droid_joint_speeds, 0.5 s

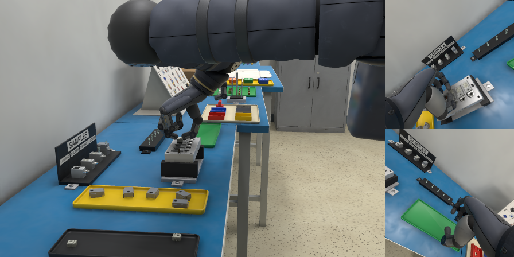R joints 112 67 -123 107 78 -41 27, 553 -306 110, 0 0 -100, 94 33 0, 22, tips 17 21 107, 17 72 108, 6 44 74, -10 41 66, -21 39 60. L joints 87 9 -100 103 52 -97 116, 498 -23 70, 0 0 -100, -93 -36 0, 2, tips 18 -33 107, 19 -56 109, 7 -45 63, -10 -43 56, -22 -42 51. Torso joints 687. Base. Camera 73 739 331, 44 -86 -26, -89 -45 -1

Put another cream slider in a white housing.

[0.00, 0.00, 0.00, 0.00, 0.00, 0.00, 0.00, 0.77, 0.000, 0.000, 0.000, 0.000, 0.000, 0.000, 0.000, 0.000, 0.000, 0.000, 0.000, 0.000, 0.000, 0.000, 0.000, -0.04, 0.01, 0.00, 0.02, -0.04, -0.02, 0.12, 1.00, 0.000, 0.000, 0.000, 0.000, 0.000, 0.000, 0.000, 0.000, 0.000, 0.000, 0.000, 0.000, 0.000, 0.000, 0.000, 0.000, 0.000, 0.000, 0.000]
